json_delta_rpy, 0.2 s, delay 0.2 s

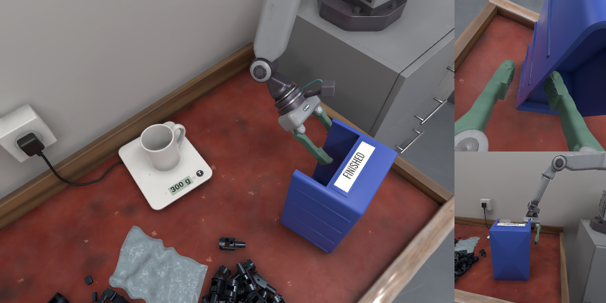R 385 326 137, -25 78 -57, 95 31 1, 40. Camera 736 553 716, -24 -49 -83, -85 52 -6

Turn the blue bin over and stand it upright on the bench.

{"arm": {"position": {"x": 0.0, "y": 0.4, "z": -0.9}, "rotation": {"roll": 0.4, "pitch": 0.1, "yaw": 0.0}}}
